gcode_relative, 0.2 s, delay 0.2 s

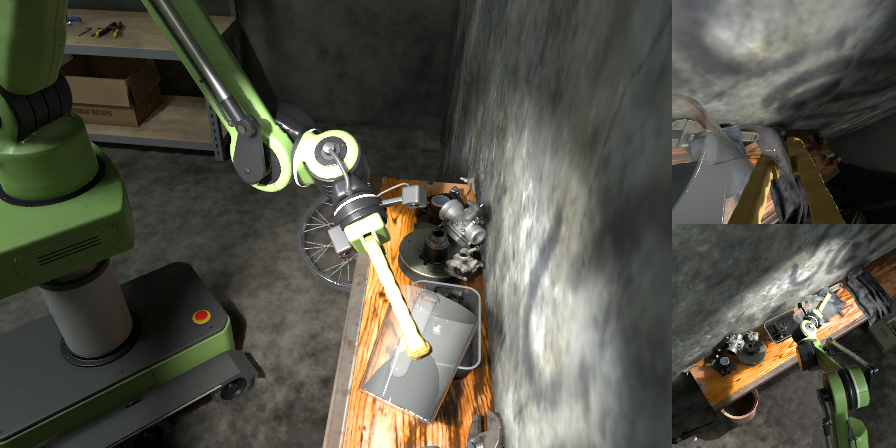R 282 -802 211, -22 -89 -39, -49 -24 84, 5. Camera -10 -1048 691, 46 62 -63, 81 -59 0

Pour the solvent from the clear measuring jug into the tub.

G91 G1 X3.9 Y1.7 Z-0.4 A-1.0 B1.9 C0.0 S0.0
